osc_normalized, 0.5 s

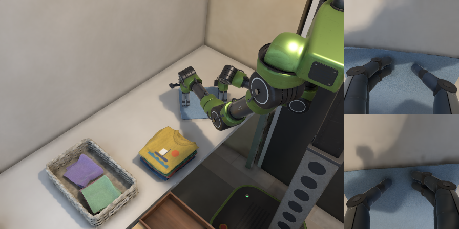R 471 -196 840, -1 2 -100, -69 73 2, 36, tips 0 -27 146, 12 26 147, -12 26 147. L 614 -64 840, -2 2 -100, 69 -73 -2, 37, tips 0 27 146, 12 -27 147, -12 -26 147. Base. Camera -140 978 2050, 44 -54 -72, -77 -64 1

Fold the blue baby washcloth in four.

[0.000, 0.000, -0.007, 0.000, 0.000, 0.000, 0.65, 0.000, 0.057, -0.019, 0.000, -0.048, -0.011, 0.000, -0.049, -0.012, 0.000, 0.000, -0.004, 0.000, 0.000, 0.000, 0.51, 0.000, -0.027, -0.009, 0.000, 0.021, -0.007, 0.000, 0.021, -0.006, 0.000, 0.000, 0.000]
